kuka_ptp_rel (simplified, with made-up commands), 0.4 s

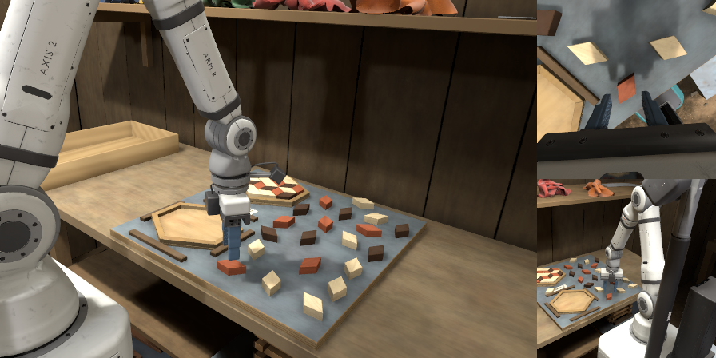R joints 12 17 137 0 26 25, 406 -76 75, 1 -1 -100, -60 -80 0, 44. Torso joints 533. Base. Camera -115 -536 495, 75 55 -37, 60 -80 4

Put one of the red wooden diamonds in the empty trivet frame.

PTP_REL {A1 0.27, A2 3.12, A3 0.11, A4 1.01, A5 -3.02, A6 -0.66}
